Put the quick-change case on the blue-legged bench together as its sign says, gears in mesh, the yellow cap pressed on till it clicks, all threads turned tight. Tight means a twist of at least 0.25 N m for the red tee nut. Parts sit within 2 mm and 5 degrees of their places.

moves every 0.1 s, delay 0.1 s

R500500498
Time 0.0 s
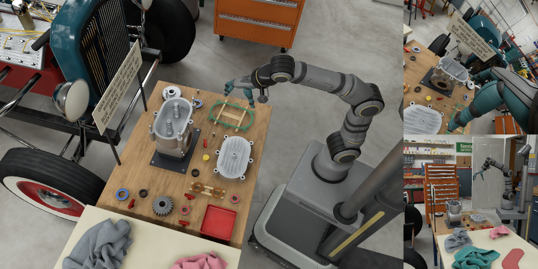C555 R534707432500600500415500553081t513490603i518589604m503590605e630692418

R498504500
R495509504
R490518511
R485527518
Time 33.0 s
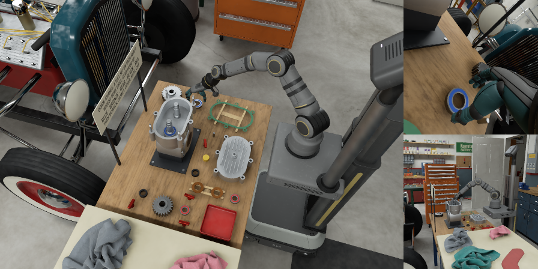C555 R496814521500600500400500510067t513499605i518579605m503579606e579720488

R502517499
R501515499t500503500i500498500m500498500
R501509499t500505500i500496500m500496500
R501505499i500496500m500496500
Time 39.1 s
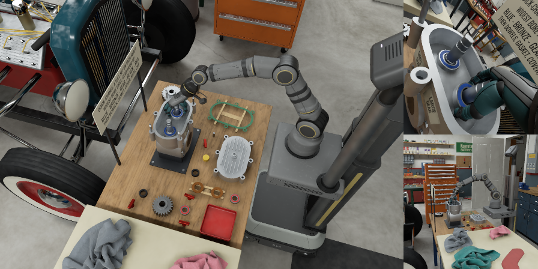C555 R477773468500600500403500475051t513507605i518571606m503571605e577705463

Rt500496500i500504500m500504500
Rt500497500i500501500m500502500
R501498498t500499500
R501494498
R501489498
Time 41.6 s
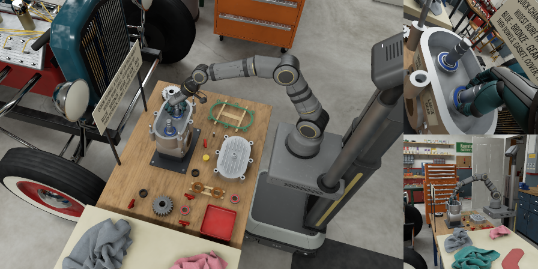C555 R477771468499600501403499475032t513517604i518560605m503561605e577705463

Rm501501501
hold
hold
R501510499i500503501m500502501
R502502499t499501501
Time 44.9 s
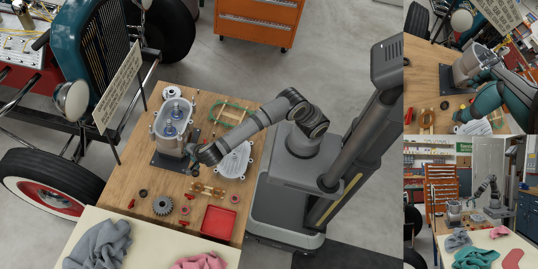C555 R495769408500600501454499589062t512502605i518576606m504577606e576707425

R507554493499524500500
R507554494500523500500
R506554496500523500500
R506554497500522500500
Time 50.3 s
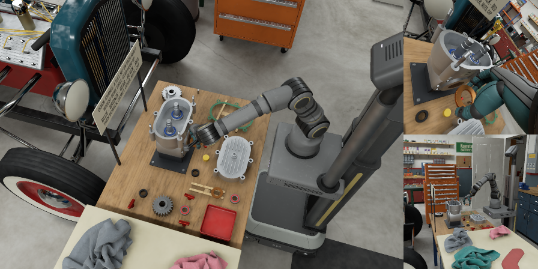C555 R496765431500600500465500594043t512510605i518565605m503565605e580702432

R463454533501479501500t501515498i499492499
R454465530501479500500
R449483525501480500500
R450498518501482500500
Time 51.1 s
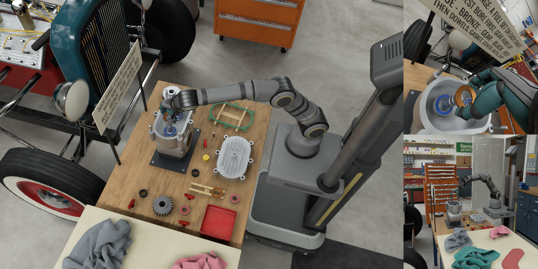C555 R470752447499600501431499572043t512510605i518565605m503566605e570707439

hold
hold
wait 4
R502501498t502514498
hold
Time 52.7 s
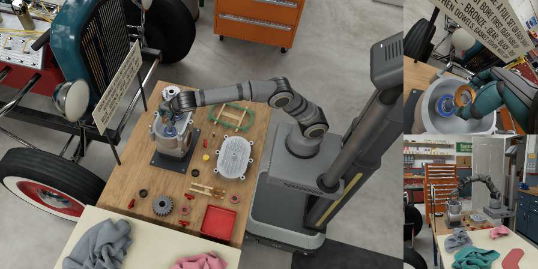C555 R470756447500600499430501571043t513510604i518565605m503565605e569709440

R501533498
R501536498
R501533498
R501527499
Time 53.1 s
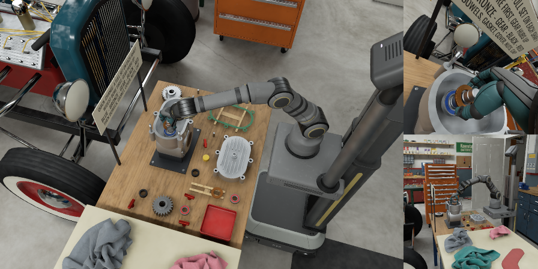C555 R470766447501600499430501571043t513510604i517565605m503565605e569709439

R501517499
hold
hold
Rt500515498
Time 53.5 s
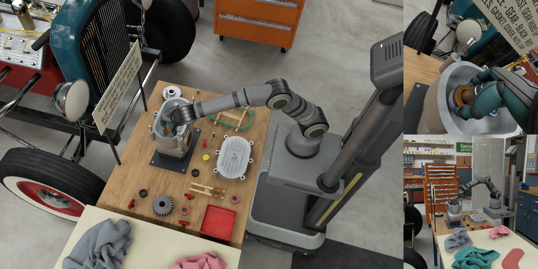C555 R470772447500600500430501572043t513510604i517565605m503565605e568710439

hold
hold
Rt500507500i500496500m500497500
Rt501500500i500499500m500499500
Rt500499500i500501500m500501500
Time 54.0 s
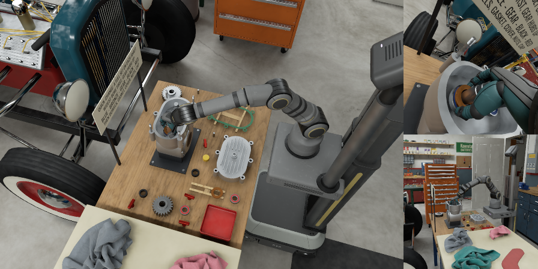C555 R470772447500600500430500571044t513510604i518566606m503566605e568710439

R501501499t500499500i500502500m500502500
Rt500498500i500502500m500503500
Rt500497500i500503500m500503500
Rt500496500i500504500m500504500
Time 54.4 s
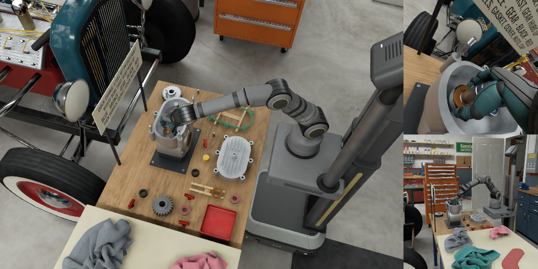C555 R470773447500600500430501571048t513508604i518568606m503568605e568710439

Rt500498500
Rt500500499m500503500
Rt500501500
R501496499t500501500
R501490499
R501478499t500501500
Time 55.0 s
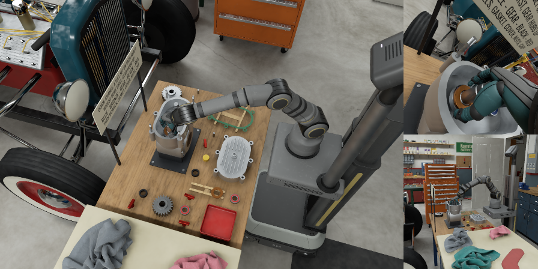C555 R470772447500600499430501571054t513506604i518572606m503572605e568710439

R501465498
R501455498500499500500
R501449497500498500500
R503452493500494500500t500496500i500505500m501504500
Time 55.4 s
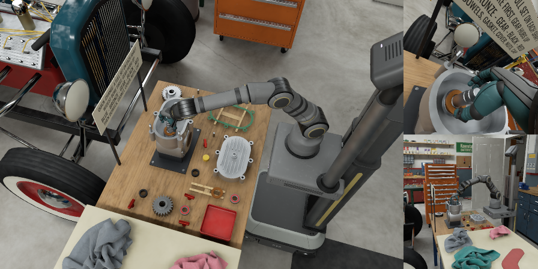C555 R470763447500600499430501571053t513506604i518572606m503572605e569709439

R505460486501489500500
R508470476501484500500t500496500
R510477466501480500500
R512485458500478500500
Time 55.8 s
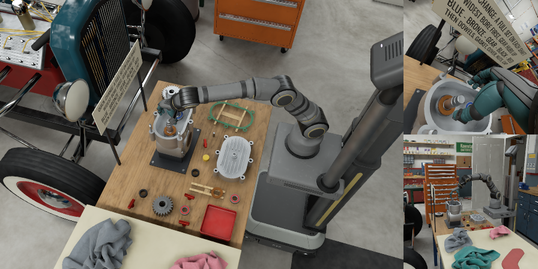C555 R471748443500600500423500564060t513503604i518576606m504576605e571706440

R513492455500477500500
R514501454500476500500
R516509456500476500500
R517517459500476500500
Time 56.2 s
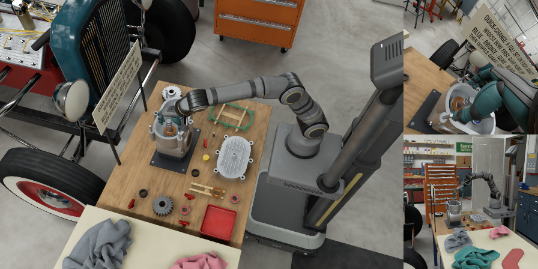C555 R475744429500600500409500541061t513502604i518576606m504576605e577703439

R519523463499476500500
R519528468500476500500
R520531472500476500500
R521533475500476500500
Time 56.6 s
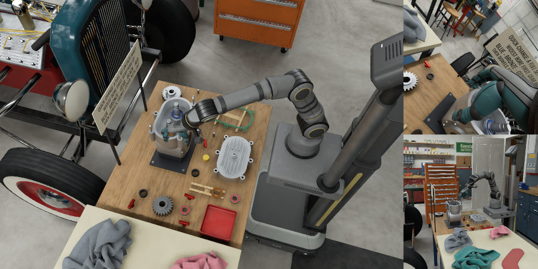C555 R481751417500600500401500514061t513502604i518576606m504576605e582699440

R522534478500477500500
R523535481500477500500
R523536483500477500500
R524536484500476500500
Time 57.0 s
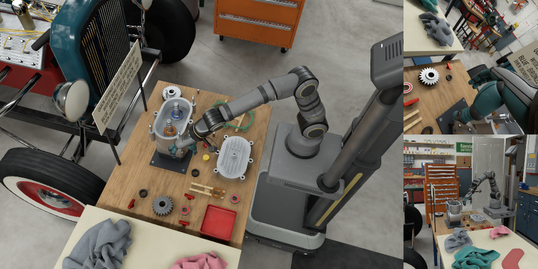C555 R488762410500600501401500487061t513502604i518576606m504576605e586698442

R524536486500476500500
R524536487500476500500
R524536489500476499500
R525536489500476499500
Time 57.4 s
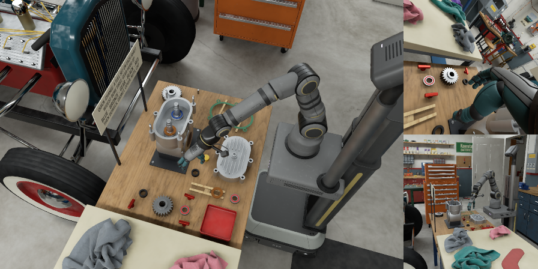C555 R497775405500600501410500457061t513502604i518576606m504576605e586697445

R525536490500476499500
R525536491500476500500
R525535492500476500500
R525534492500476500500
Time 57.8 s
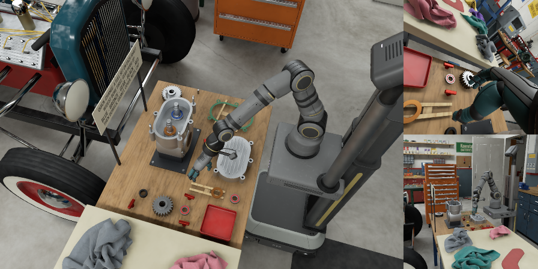C555 R504786403500600501423501436061t513502604i518576606m504576605e583699450

R525534492500476500500
R524534493500476500500
R524535494499476500500e476528534
R521534494499477500500e476530532
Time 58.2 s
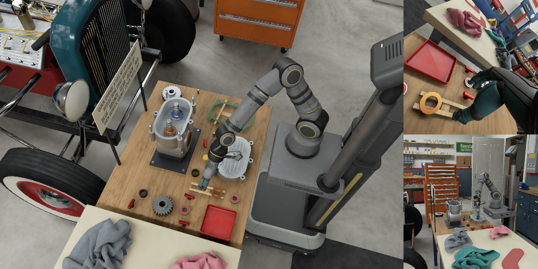C555 R513799400500600501446501416061t513502604i518576606m504576605e575706461

R518532495500479500500e478530527
R514527496500482500500e481526520
R510521497500487500500e486521514
R506514498500492500500e491515510
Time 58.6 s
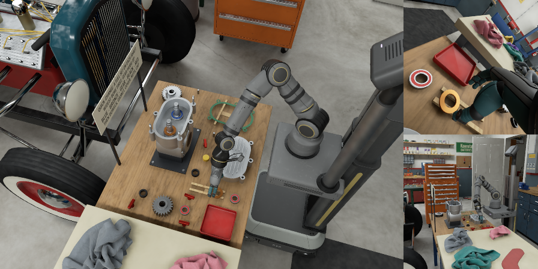C555 R518808399500600500466500406061t513502604i518576606m504576605e569713467

hold
hold
hold
hold
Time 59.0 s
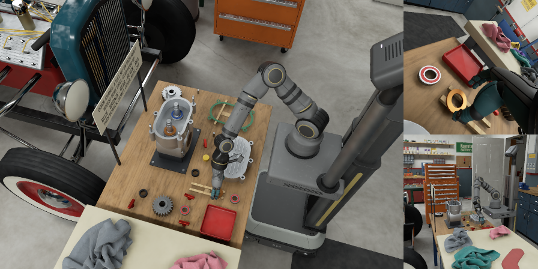C555 R520811399500600500473500404061t513502604i518576606m504576605e567716469

hold
hold
R500501499
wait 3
R501508499500499500500
R501515500
R501521500
R501520500t500504500i500498500m500497500
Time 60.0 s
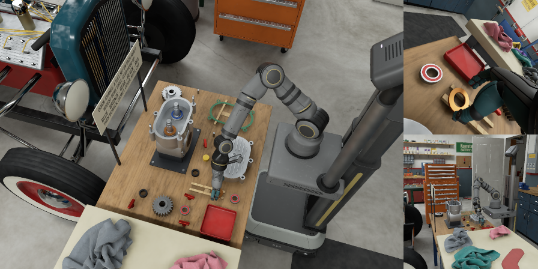C555 R520814399500600500474500404061t513502604i518576606m504576605e566717469

R501515498501500500500t500510500i500493500m500492500
R501509498t500511500i500489500m500489500
Rt500505500i500490500m500495500
Rt500504500i500496500m500495500
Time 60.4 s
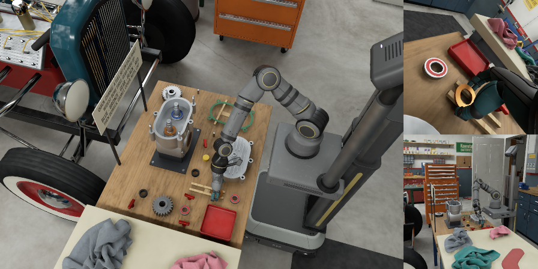C555 R520819399500600500474500404046t513510604i518569606m504568605e563720468

Rt500503500i500500499m500499500
Rt500509499i500497499m500498499
Rt501514498i500493499m500497499
Rt501514499m500496499
R501498499t501514498i499491499m500494499
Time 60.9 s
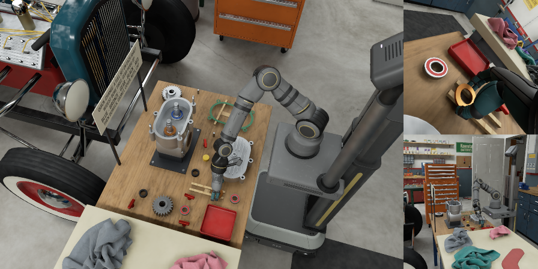C555 R520819399500600501474500404044t513512604i518568605m504568605e563720468

R501494499i499490499m500493499
R501492499
R500491499m500494499
R500494499
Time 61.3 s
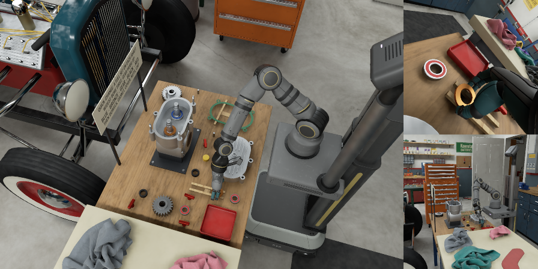C555 R520817399500600501474501404043t513512604i518568605m503567605e564719468

hold
R501499499
hold
hold
R499494500
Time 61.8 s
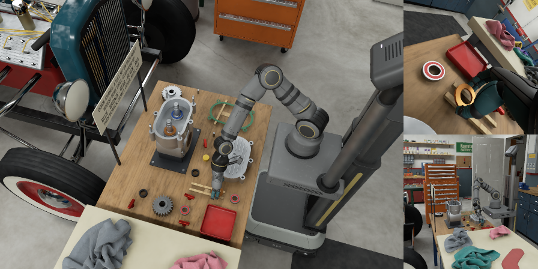C555 R520816399500600500474500404043t513512604i518568605m503567605e565718468

R498487501
R494474504
R491464507500501500500
R487453513500502500500
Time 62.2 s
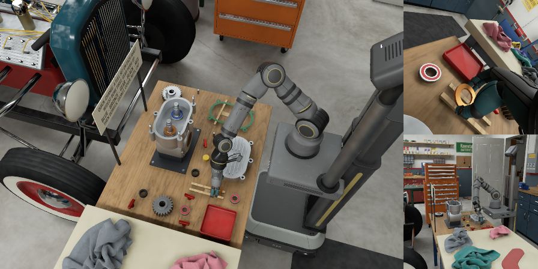C555 R519810400500600501474500404043t513512604i518568605m503567605e567717469

R484447517500503500500
R481443520500504500500
R480442521500505500500
R480442523500506500500
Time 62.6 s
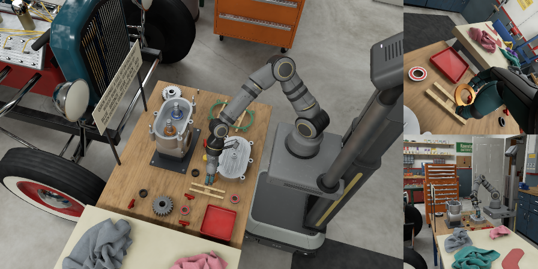C555 R513793406500600500470500405043t513512604i518568605m503567605e575710471

R480443525500506500500
R479444527500507500500
R478446528500508500500
R478447531500510499500
